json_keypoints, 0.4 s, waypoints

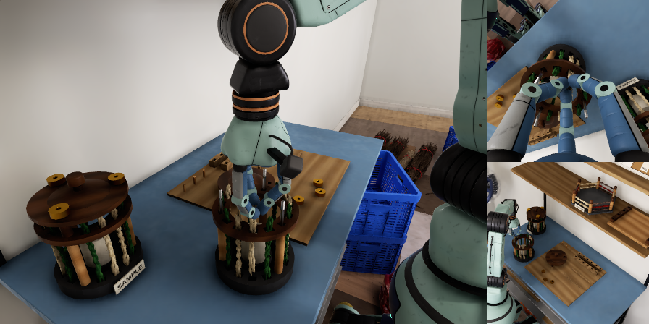R 270 230 988, -1 -3 -100, 91 41 -3, 2, tips 0 -7 146, 10 3 146, -10 3 146. Base. Camera 103 558 1258, 44 -77 -47, -87 -50 0
{"arm": {"points": [271.4, 233.9, 1107.6, 259.6, 225.5, 988.0, 279.9, 234.6, 987.4], "thumb": [0.0, -6.9, 146.1], "index": [9.7, 3.1, 146.5], "middle": [-10.1, 2.5, 146.2]}, "base": [0.0, 0.0, 0.000]}

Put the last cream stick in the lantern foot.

{"arm": {"points": [271.3, 233.7, 1092.2, 260.8, 226.0, 972.5, 279.0, 234.2, 972.1], "thumb": [0.0, -4.2, 144.9], "index": [1.0, -0.7, 141.8], "middle": [-2.7, -0.7, 142.3]}, "base": [0.2, -0.2, -0.001]}
